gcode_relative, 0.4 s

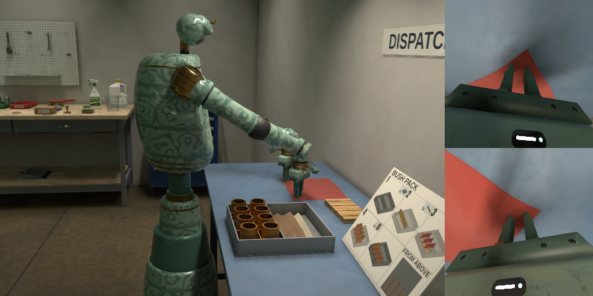R 517 -97 17, 0 0 -100, -71 -70 0, 20. L 529 134 15, 0 0 -100, 71 70 0, 20. Base. Camera 9 -1692 634, 10 96 -24, 99 -10 1

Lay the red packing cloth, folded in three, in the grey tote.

T1 G91 G1 X-0.3 Y0.3 Z-1.1
